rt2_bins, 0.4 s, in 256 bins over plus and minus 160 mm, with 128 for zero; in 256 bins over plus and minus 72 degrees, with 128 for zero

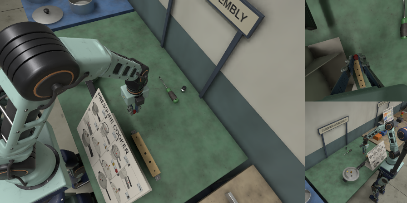R 438 74 997, 0 0 -100, 100 -1 0, 17. Base. Camera 246 -271 1767, 32 39 -86, 86 -49 10

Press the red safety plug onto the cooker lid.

0 120 212 150 128 128 128 255 128 128 128
